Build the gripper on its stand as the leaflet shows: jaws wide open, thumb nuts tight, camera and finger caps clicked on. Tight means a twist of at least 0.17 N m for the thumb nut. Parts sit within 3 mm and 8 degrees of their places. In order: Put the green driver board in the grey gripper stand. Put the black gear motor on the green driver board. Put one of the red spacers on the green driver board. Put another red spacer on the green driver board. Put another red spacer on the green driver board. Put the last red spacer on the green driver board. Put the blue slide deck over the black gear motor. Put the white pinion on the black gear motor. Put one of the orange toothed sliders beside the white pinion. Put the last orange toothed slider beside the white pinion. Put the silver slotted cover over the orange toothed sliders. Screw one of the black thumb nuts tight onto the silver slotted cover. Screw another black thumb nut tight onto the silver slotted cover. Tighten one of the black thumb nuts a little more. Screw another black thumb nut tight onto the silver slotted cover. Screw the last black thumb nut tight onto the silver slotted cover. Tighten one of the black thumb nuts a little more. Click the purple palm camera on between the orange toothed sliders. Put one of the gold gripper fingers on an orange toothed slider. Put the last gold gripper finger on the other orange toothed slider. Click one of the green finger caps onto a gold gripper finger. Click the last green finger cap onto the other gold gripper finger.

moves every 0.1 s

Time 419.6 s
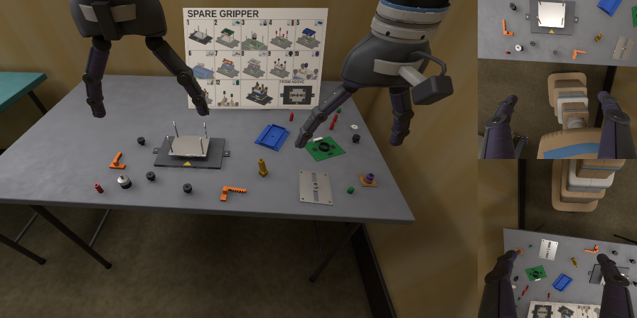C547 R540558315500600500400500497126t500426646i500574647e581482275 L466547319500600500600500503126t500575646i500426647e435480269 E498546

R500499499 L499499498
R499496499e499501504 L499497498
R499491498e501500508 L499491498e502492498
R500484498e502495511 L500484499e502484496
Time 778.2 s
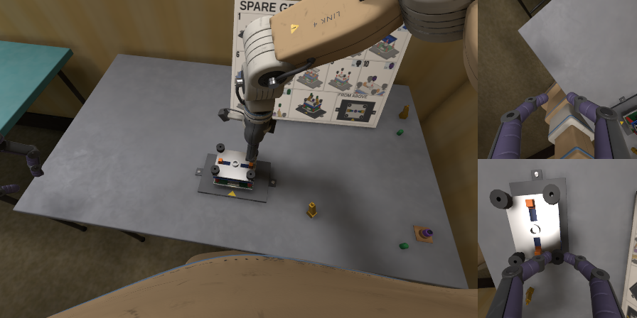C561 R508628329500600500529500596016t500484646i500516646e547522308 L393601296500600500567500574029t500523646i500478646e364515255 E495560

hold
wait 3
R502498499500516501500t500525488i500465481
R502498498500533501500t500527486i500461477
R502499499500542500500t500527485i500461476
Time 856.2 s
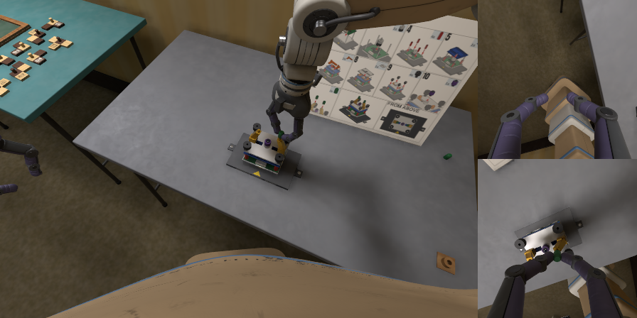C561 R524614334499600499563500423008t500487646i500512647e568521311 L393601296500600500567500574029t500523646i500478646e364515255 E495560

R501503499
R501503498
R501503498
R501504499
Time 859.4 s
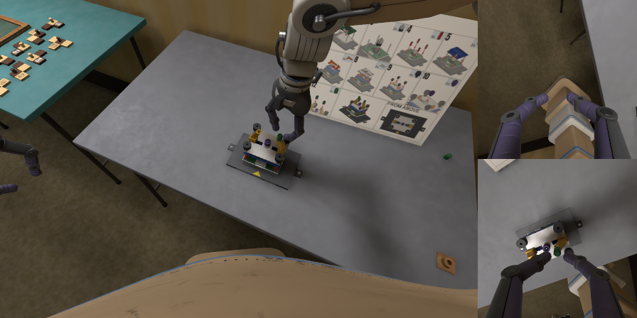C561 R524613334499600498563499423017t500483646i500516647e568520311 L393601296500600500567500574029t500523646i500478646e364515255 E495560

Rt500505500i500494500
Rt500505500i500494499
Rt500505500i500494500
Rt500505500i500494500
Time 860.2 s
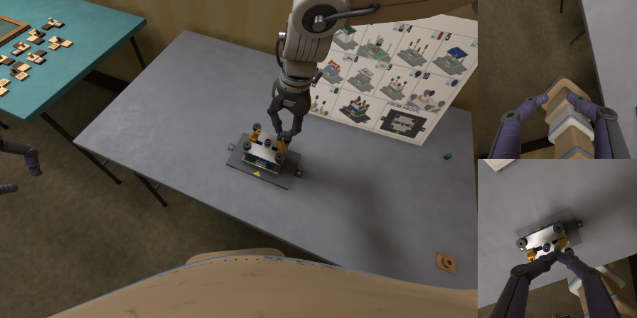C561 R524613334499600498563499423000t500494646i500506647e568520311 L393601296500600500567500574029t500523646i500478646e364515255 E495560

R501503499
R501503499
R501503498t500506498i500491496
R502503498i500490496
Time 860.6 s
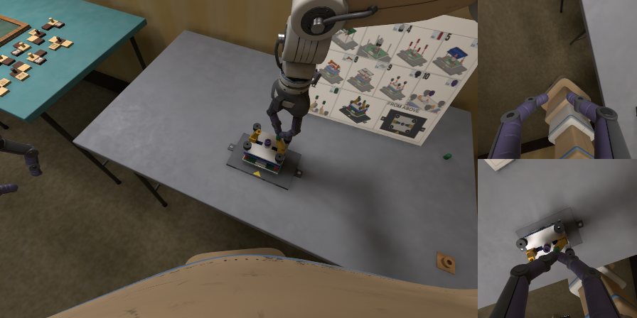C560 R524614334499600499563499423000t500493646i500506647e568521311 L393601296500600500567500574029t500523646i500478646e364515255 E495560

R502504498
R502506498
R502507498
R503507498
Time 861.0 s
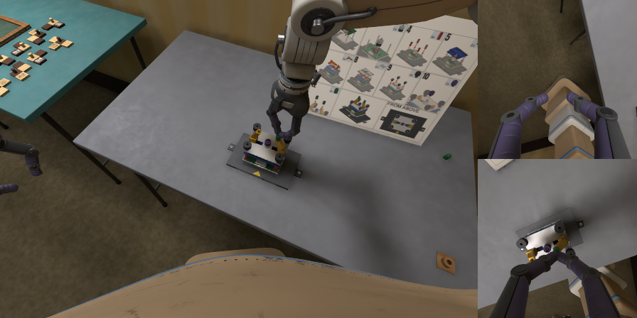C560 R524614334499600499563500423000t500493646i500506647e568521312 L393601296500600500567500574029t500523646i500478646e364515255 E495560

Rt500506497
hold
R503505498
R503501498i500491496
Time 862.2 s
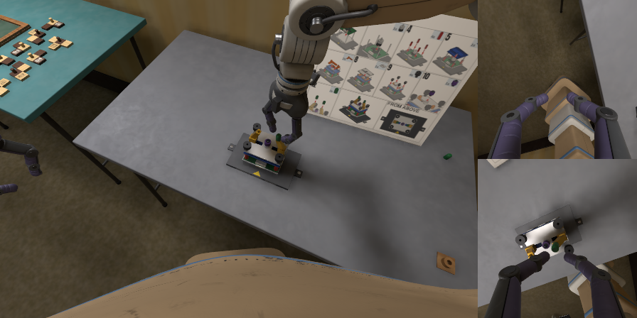C561 R523613332499600498563499423024t500479646i500519646e567520311 L393601296500600500567500574029t500523646i500478646e364515255 E495560

hold
hold
R501501499
R501505499
R501508498
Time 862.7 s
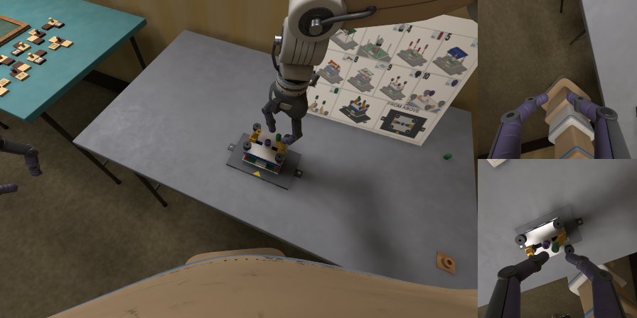C560 R523614332499600498563499423026t500479646i500521647e567521311 L393601296500600500567500574029t500523646i500478646e364515255 E495560

R501509498
R502506498
R505503498
R507500497
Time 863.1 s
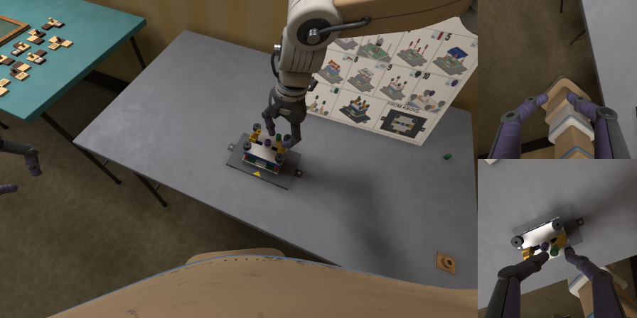C561 R523617332499600498563499423026t500479646i500521647e567523312 L393601296500600500567500574029t500523646i500478646e364515255 E495560

R507499496
R507498496
R506499496
R506499496
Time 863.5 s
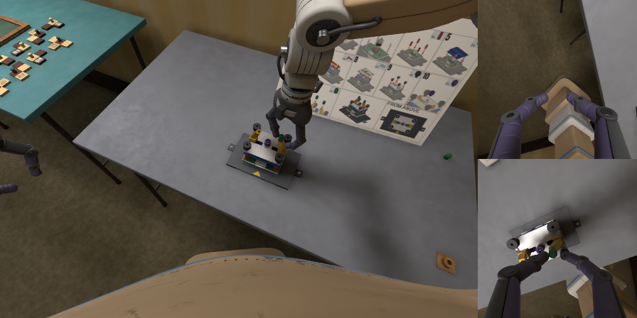C561 R525617331499600499563499423026t500478646i500521647e570523312 L393601296500600500567500574029t500523646i500478646e364515255 E495560

R505499497
hold
R502499498
R501499499
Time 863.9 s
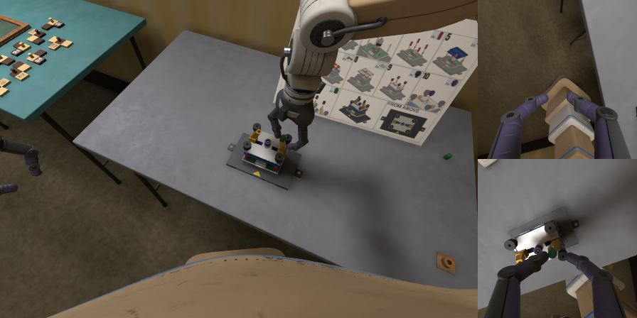C561 R526617330499600498563499423026t500478646i500521647e571523311 L393601296500600500567500574029t500523646i500478646e364515255 E495560

R500499499
R499499500
R498499500
R498499500
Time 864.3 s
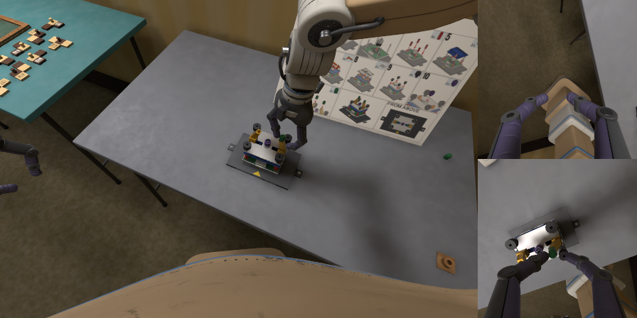C561 R526617331499600498563499423026t500478646i500521647e570523311 L393601296500600500567500574029t500523646i500478646e364515255 E495560

R498499500
R499499500
R499499500
R499499500
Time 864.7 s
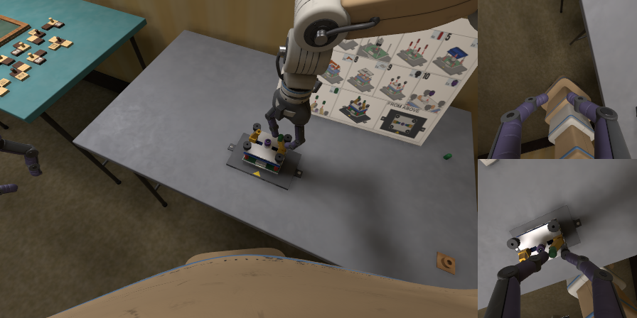C561 R525617331499600498563499423026t500478646i500521647e569523312 L393601296500600500567500574029t500523646i500478646e364515255 E495560

R499498500
R499498500
hold
hold
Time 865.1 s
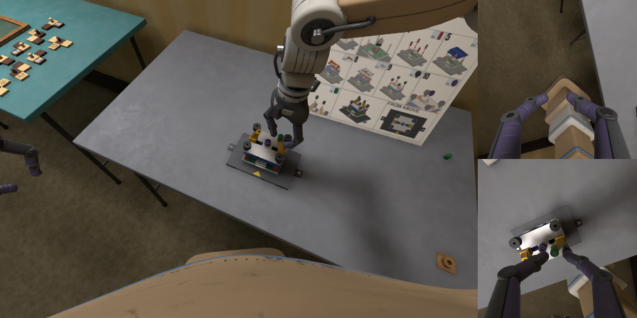C561 R524617332499600498563499423026t500478646i500521647e568523312 L393601296500600500567500574029t500523646i500478646e364515255 E495560

hold
R504486499
R509475499i500501500
R525482500501500499500
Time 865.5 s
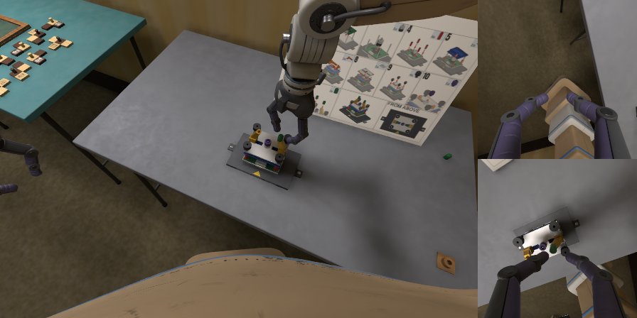C561 R526611332499600499564500423027t500478646i500521647e571520311 L393601296500600500567500574029t500523646i500478646e364515255 E495560

R543498501501500498500
R554508501502500498500
R555511502502500498500
R556512502502500497500e537502491
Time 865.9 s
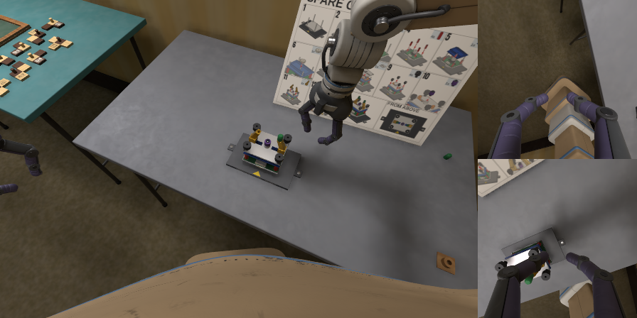C561 R547614333502600501563500423027t500478646i500522647e586520309 L393600296500600500568500574029t500523646i500478646e363515255 E495560

R555511501502499497500e532503490
R555511501502499497500e533504488
R555511502502500497500e532506487
R555511502502500497500
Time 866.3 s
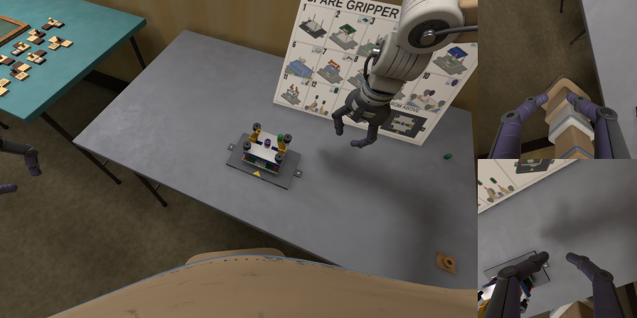C561 R570619334506600504564499423027t500478646i500522647e600521303 L393600296500600500567500574029t500523646i500478646e363515255 E495560

R556511502502500498500e533513483
R554511502503500498500e531516482
R554512502503500497500e528518482
R555512501502500497500e526517481
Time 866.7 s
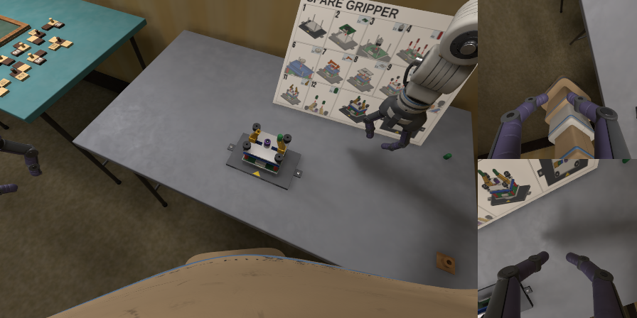C560 R593625335509599507564499423027t500478646i500522647e614527295 L393601296500600500567500574029t500523646i500478646e363515255 E495560

R554511501502500497500e523514481
R553511502503499497500e520514482
R553510503503499497500
R555511502503500497500
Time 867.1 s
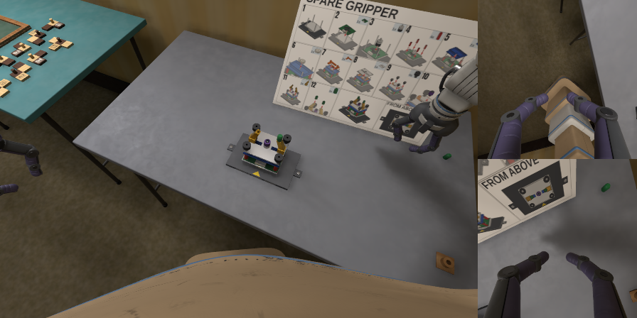C560 R616630337513599510565499424027t500478646i500522647e623533287 L393601296500600500567500574029t500523646i500478646e363515255 E495560

R554511501503500497500e511512486
R553511501503500497500
R554512502503500497500
R553511503
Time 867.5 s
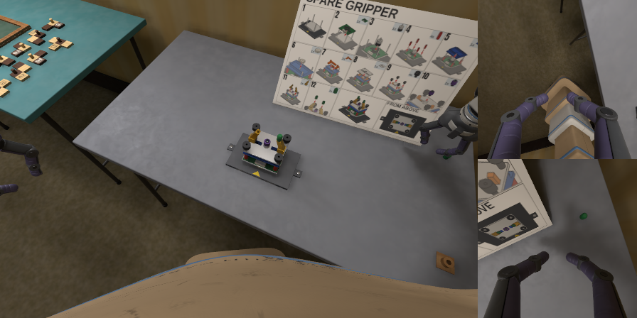C560 R638636338516598513565500424027t500478646i500522647e626537283 L393601296500600500567500574029t500523646i500478646e363515255 E495560

R553511502503499497500
R549510502503499497500
R543510502503500497500
R529511502
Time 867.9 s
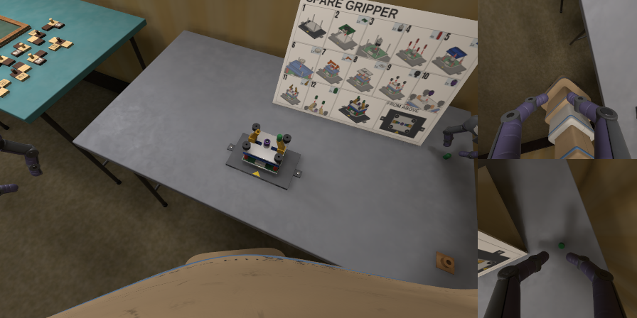C560 R658641339519597515565499424027t500478646i500522647e625543284 L393601296500600500567500574029t500523646i500478646e363515255 E495560

R515511501
R505507500
hold
hold
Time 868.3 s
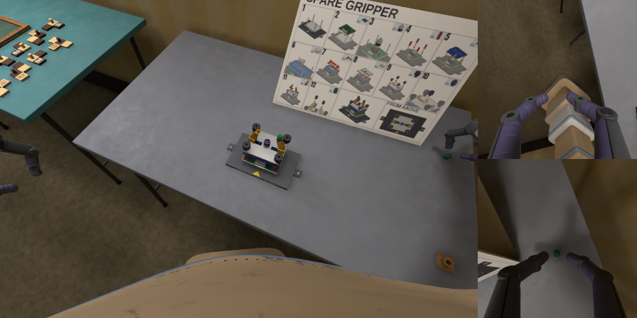C560 R661644339519597516565500424027t500478646i500522647e622547286 L393601296500600500567500574029t500523646i500478646e363515255 E495560

hold
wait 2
R497498499
hold
hold
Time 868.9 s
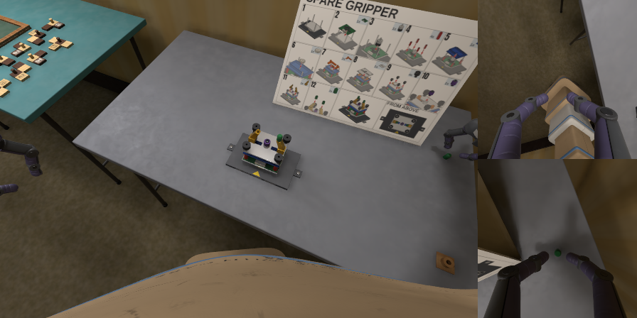C560 R660644339519597516565500424027t500478646i500522647e623546286 L393601296500600500567500574029t500523646i500478646e363515255 E495560

hold
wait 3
R499504498
R499510498
R499513498
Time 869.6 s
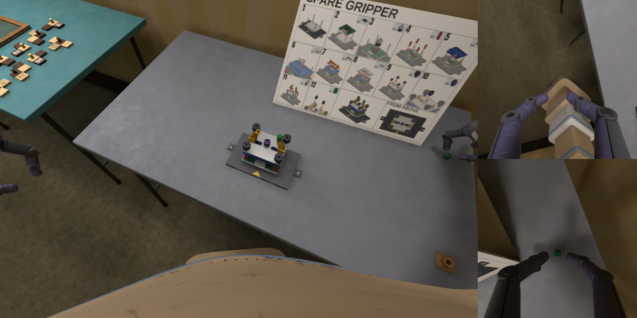C560 R660646339519597516565500424027t500478646i500522647e622548287 L393601296500600500567500574029t500523646i500478646e363515255 E495560

R499512498501499500500
R499509499
R499505499
R499502499
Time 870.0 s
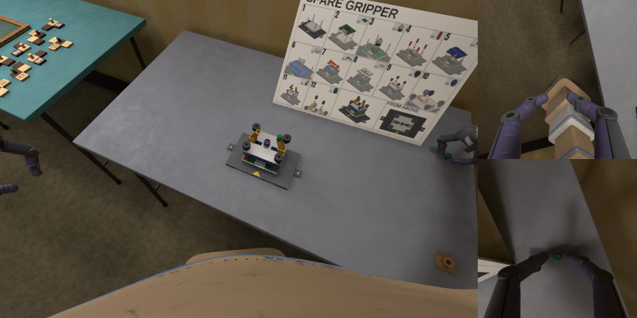C560 R660651339519597517566500424027t500478646i500522647e620552287 L393601296500600500567500574029t500523646i500478646e363515255 E495560

hold
hold
Rt500504500i500495500
hold
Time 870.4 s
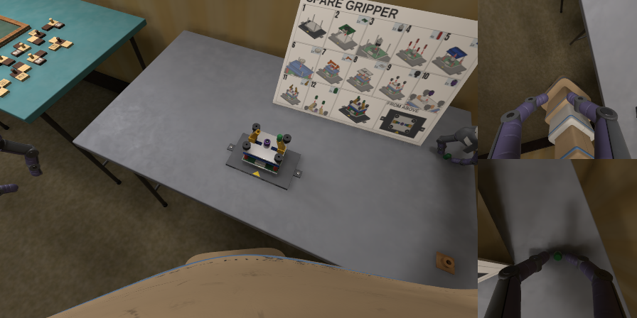C560 R660651339519597517566500424023t500480646i500520647e620552287 L393601296500600500567500574029t500523646i500478646e363515255 E495560

Rt500504500i500495500
Rt500504500i500495500
Rt500504500i500495500
Rt500504500i500495500
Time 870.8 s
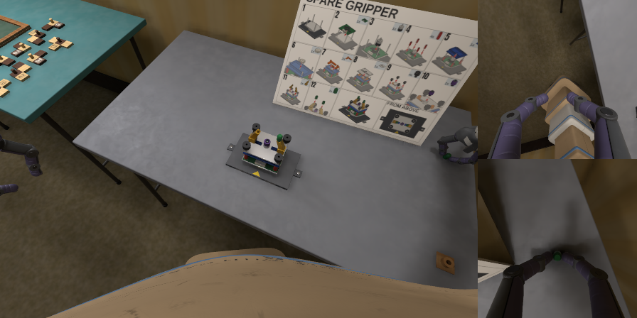C560 R660651339519597517566500424012t500485646i500514647e620552287 L393601296500600500567500574029t500523646i500478646e363515255 E495560

Rt500504500i500495500
Rt500502499i500495498
Rt500507497i500488495
Rt500512494i500481490
Rt500514494i500480490
Rt500514494
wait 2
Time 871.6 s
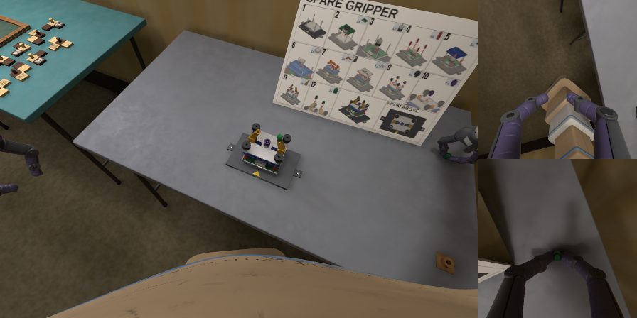C560 R660651339519597517566500424008t500487645i500512646e620552287 L393601296500600500567500574029t500523646i500478646e363515255 E495560

R493486498
R485475498500499500500
R469473498500497500500
R454479498500496500500
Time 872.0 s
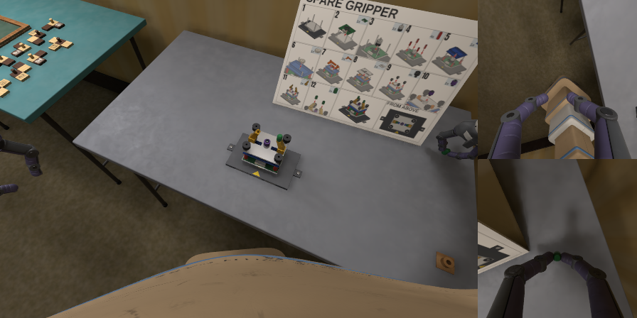C560 R651643339519597518567500426008t500487645i500512646e625544283 L393601296500600500567500574029t500523646i500478646e363515255 E495560

R446483498499496500500
R443484498499496500500
R444484498499496500500
R444484498500496500500
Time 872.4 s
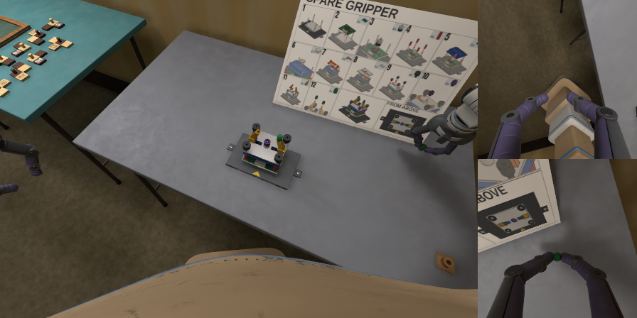C560 R628637338519596519572500430008t500487645i500512646e627539281 L393601296500600500567500574029t500523646i500478646e363515255 E495560

R444484498500495501500
R443484499499495501500
R444484498499496501500
R444484499499496500500
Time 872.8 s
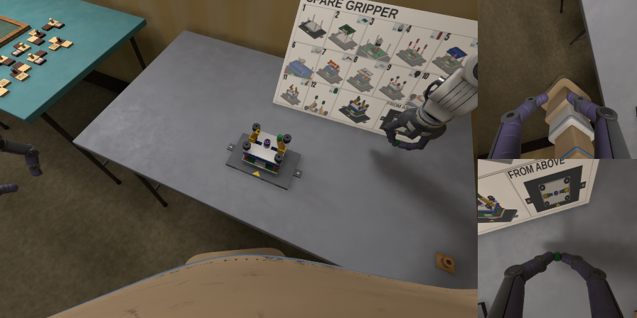C560 R605631338517596520576500435008t500487645i500512646e623537287 L393601296500600500567500574029t500523646i500478646e363515255 E495560

R444484498499496500500
R445484498499496500500
R443484498500496501500e467489528
R445485498500496500500e462483528 Le501501502
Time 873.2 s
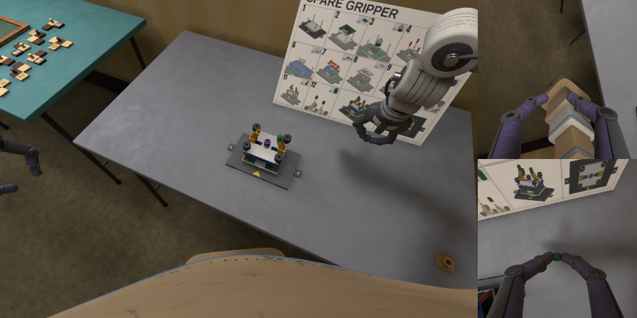C560 R582625338516596521580500440008t500487645i500512646e613534297 L393601296500600500567500574029t500523646i500478646e363515255 E495560

R446484498500496500500e456478527
R445484498499496500500e454481524
R444483498499496500500e452479520
R445484498499496500500e451481516
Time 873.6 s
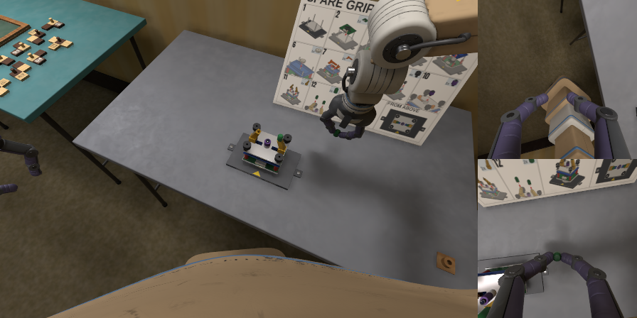C561 R559618337515596522583500444008t500487645i500512646e594525307 L393600296500600500567500574029t500523646i500478646e363515255 E495560

R446484498500496500500e450479511
R445484498500496501500e450484508
R445484498500495501500e451490505
R447485498500495501500e450488500
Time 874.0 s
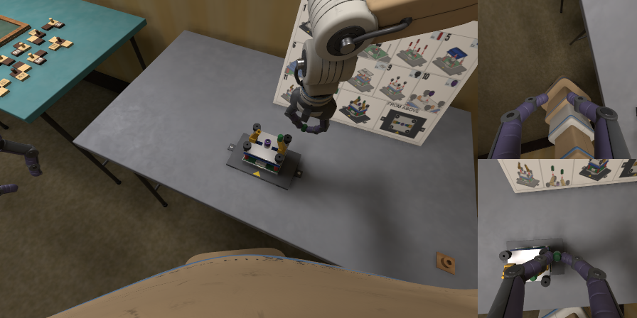C560 R536612337513597522587500450008t500487645i500512646e574518310 L393601296500600500567500574029t500523646i500478646e363515255 E495560

R446485498500496501500e448487496
R448485499500496500500e450490493
R450490499500496501500
R457498498500496501500
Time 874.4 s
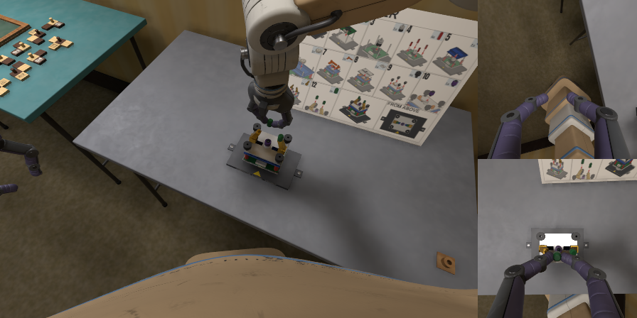C560 R515608337512597523589500455008t500487645i500512646e554514308 L393601296500600500567500574029t500523646i500478646e364515255 E495560

R474507498
R489513499501498500500
R499510500
hold
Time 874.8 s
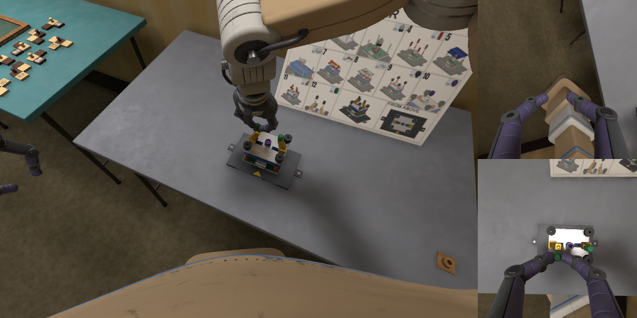C561 R509612337512597523590499457008t500487645i500512646e546518307 L393601296500600500567500574029t500523646i500478646e364515255 E495560

R502499498500500501500
hold
hold
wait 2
R502499499
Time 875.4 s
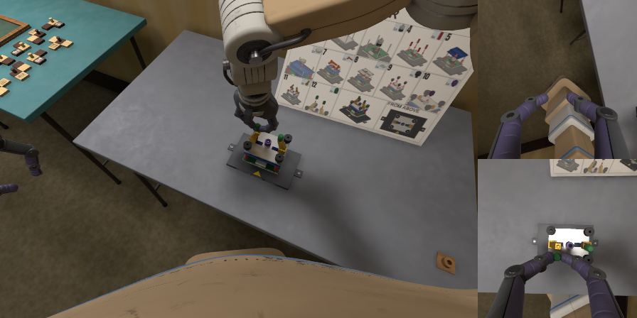C560 R510612337511597523590500457008t500487645i500512646e547518307 L393601296500600500567500574029t500523646i500478646e364515255 E495560

R503499499
R503499499
hold
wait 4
R503500502
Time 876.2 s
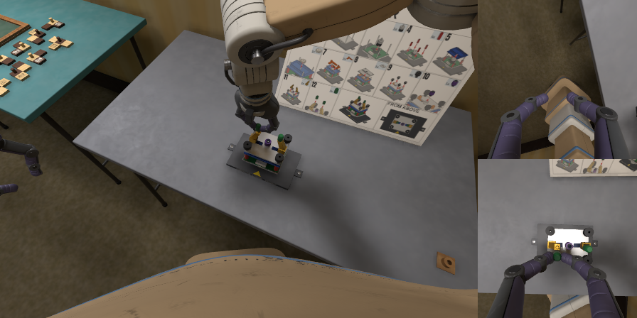C560 R510612337511597523590500457008t500487645i500512646e547518307 L393601296500600500567500574029t500523646i500478646e364515255 E495560

R505501506
R505503506500500501500
R503504504
R502503501
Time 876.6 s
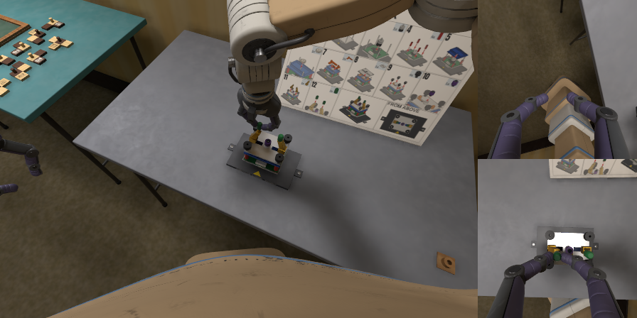C561 R511614339510597523590501457008t500487645i500512646e548519308 L393601296500600500567500574029t500523646i500478646e364515255 E495560

hold
hold
hold
R501500499
R501502499i500481492
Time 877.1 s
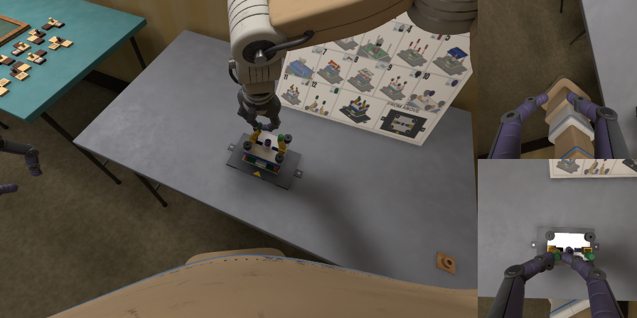C560 R511614340510597523590501457008t500487645i500512646e548520308 L393601296500600500567500574029t500523646i500478646e364515255 E495560

R501503499
R502503499
R502503499
R501503499
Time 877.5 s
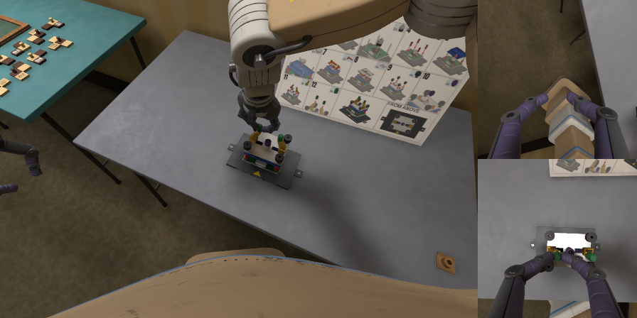C561 R511616340510597523590501457008t500487645i500512646e548521308 L393601296500600500567500574029t500523646i500478646e364515255 E495560

R501504499
R501504498
R501502498
hold
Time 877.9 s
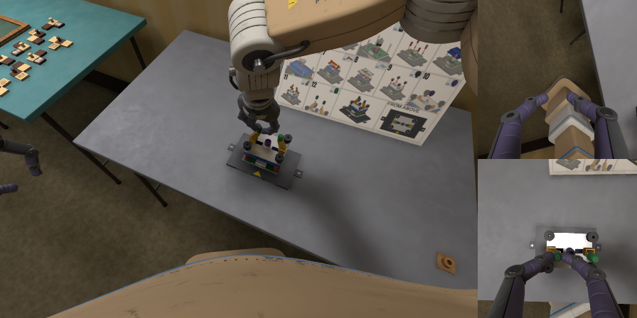C560 R511618339510597523590501457008t500487645i500512646e548522309 L393601296500600500567500574029t500523646i500478646e364515255 E495560

R501500499
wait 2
Rt500507497i500490496
Rt500499500i500499500
Rt500498500i500502500
Rt500496500i500504500
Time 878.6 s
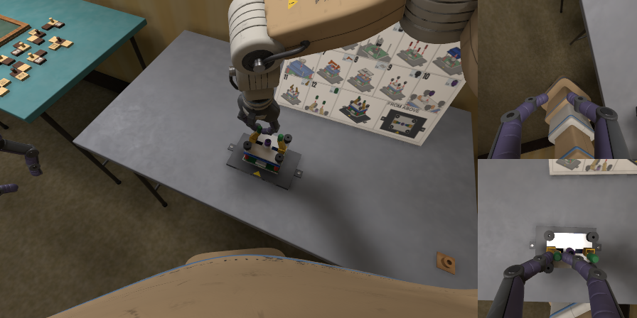C560 R511618340510597523590501457012t500486646i500514647e548522309 L393601296500600500567500574029t500523646i500478646e364515255 E495560

Rt500497500
R501499499i500503500
Ri500502500
Rt500499500
R501496499
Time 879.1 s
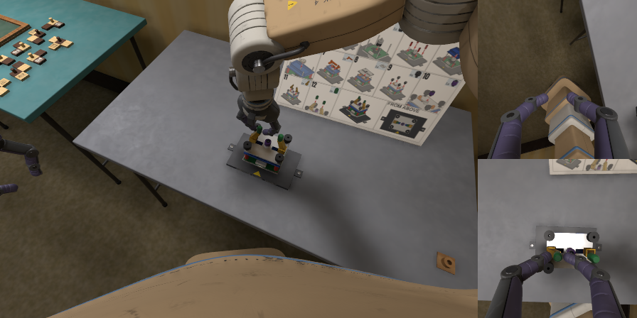C560 R511618340510597523590501457019t500483646i500518647e548522309 L393601296500600500567500574029t500523646i500478646e364515255 E495560

R501491499
R501487499
R501486499
R502489500
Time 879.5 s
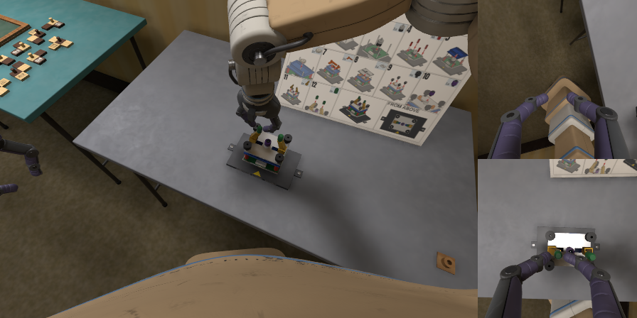C560 R511614340510597523590501457019t500482646i500518647e548520308 L393601296500600500567500574029t500523646i500478646e364515255 E495560

hold
hold
hold
Rt500504501i500495500
